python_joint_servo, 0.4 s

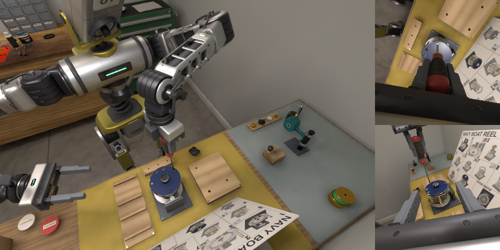R joints 92 101 -110 123 -8 38 -101, 367 -240 237, 44 88 -18, 89 -45 0, 66. L joints 115 13 -101 88 115 -86 -13, 424 2 259, 0 0 -100, 100 9 0, 29. Torso joints 473. Base. Camera 716 -120 692, -55 37 -75, 60 80 -5
right.servo_j([1.613, 1.759, -1.924, 2.155, -0.147, 0.672, -1.761])
right.gripper.move(0.066)
left.servo_j([2.006, 0.227, -1.762, 1.540, 1.999, -1.503, -0.227])
left.gripper.move(0.029)
torso.move(0.473)
base.move(0.000, 0.000, 0.000)

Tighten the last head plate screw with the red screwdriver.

right.servo_j([1.613, 1.760, -1.922, 2.156, -0.149, 0.672, -1.758])
left.servo_j([2.090, 0.210, -1.869, 1.538, 2.089, -1.429, 0.644])
left.gripper.move(0.000)
